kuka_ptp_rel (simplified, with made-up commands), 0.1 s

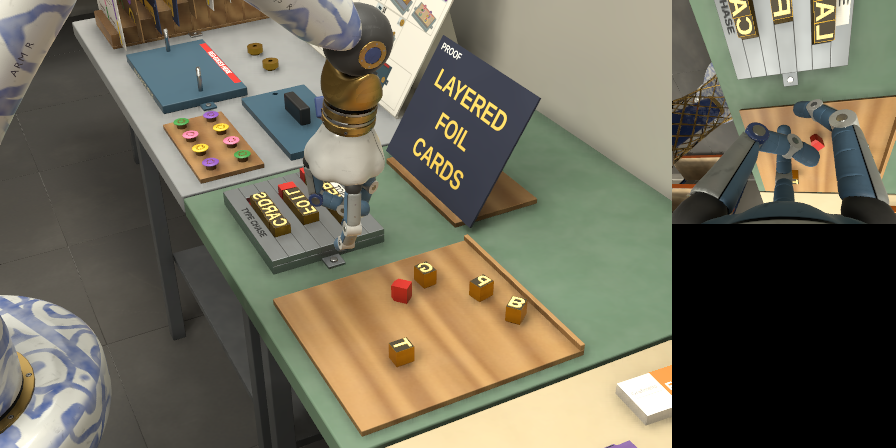R joints 17 33 1 99 11 51 39, 515 -96 67, -1 16 -99, 46 -88 -15, 31, tips 0 28 103, 18 10 146, -18 11 147. Torso joints 539. Base. Camera -186 -734 689, 62 56 -54, 65 -76 -4

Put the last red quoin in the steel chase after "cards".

PTP_REL {A1 2.91, A2 0.94, A3 2.24, A4 -1.18, A5 -0.27, A6 1.20, A7 -8.83}
